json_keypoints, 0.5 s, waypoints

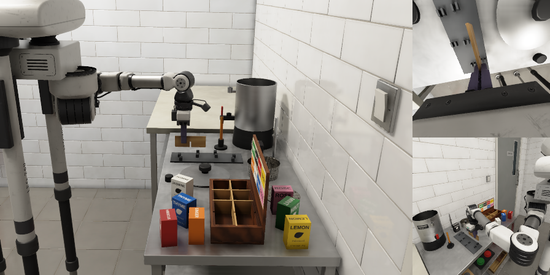R 547 286 89, 0 1 -100, 0 -100 -1, 3. Base. Camera 590 -1136 607, 3 94 -34, 100 -2 2
{"arm": {"points": [546.6, 285.0, 209.1, 546.7, 297.4, 89.2, 546.6, 274.3, 89.0]}, "base": [0.0, 0.0, 0.000]}

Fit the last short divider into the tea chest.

{"arm": {"points": [603.6, 90.1, 235.7, 600.3, 100.8, 115.8, 600.1, 80.7, 115.7]}}
